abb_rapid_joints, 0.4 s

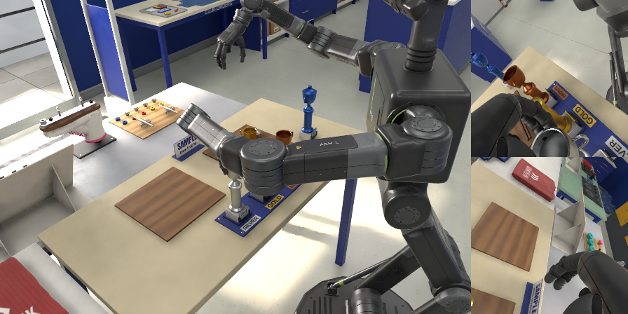R joints 74 57 -39 75 90 -92 -31, 519 -397 376, 1 0 -100, 71 71 0, 69, tips 15 5 124, 23 89 126, 7 88 126, -10 40 66, -21 39 60. L joints 87 16 -92 65 126 -84 -89, 458 10 212, -1 -1 -100, 71 71 -1, 45, tips 16 -16 124, 24 -76 125, 6 -77 125, -10 -43 56, -22 -42 51. Torso joints 387. Base. Camera 259 957 926, 16 -80 -58, -99 -16 -6
T_ROB_R: MoveAbsJ [74.5,57.4,-39.1,74.6,90.5,-91.8,-31.4], vmax, fine, tool0;
T_ROB_R: g_MoveTo 69.0;
T_ROB_R: Set_thumb [14.8,4.6,124.3];
T_ROB_R: Set_index [23.5,88.7,125.6];
T_ROB_R: Set_middle [6.6,88.5,125.5];
T_ROB_R: Set_ring [-9.7,40.5,65.6];
T_ROB_R: Set_little [-21.4,38.7,59.9];
T_ROB_L: MoveAbsJ [86.8,15.9,-92.3,65.5,126.2,-83.5,-88.9], vmax, fine, tool0;
T_ROB_L: g_MoveTo 45.0;
T_ROB_L: Set_thumb [15.9,-16.4,124.2];
T_ROB_L: Set_index [24.3,-76.3,125.0];
T_ROB_L: Set_middle [6.0,-76.5,125.0];
T_ROB_L: Set_ring [-10.0,-42.9,56.2];
T_ROB_L: Set_little [-21.9,-41.9,51.2];
Set_torso [387.2];
Set_base [0.0,0.0,0.0];

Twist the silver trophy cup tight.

T_ROB_R: g_MoveTo 69.2;
T_ROB_R: Set_thumb [14.8,4.2,124.4];
T_ROB_R: Set_index [23.5,88.6,125.6];
T_ROB_R: Set_middle [6.6,88.3,125.5];
T_ROB_R: Set_ring [-9.7,40.5,65.5];
T_ROB_R: Set_little [-21.2,38.7,59.9];
T_ROB_L: MoveAbsJ [86.9,15.9,-92.3,65.6,126.1,-83.9,-89.2], vmax, fine, tool0;
T_ROB_L: g_MoveTo 32.9;
T_ROB_L: Set_thumb [16.0,-15.2,124.3];
T_ROB_L: Set_index [24.4,-77.3,125.0];
T_ROB_L: Set_middle [6.0,-77.6,125.0];
T_ROB_L: Set_ring [-10.1,-43.5,55.5];
T_ROB_L: Set_little [-21.5,-41.9,51.2];
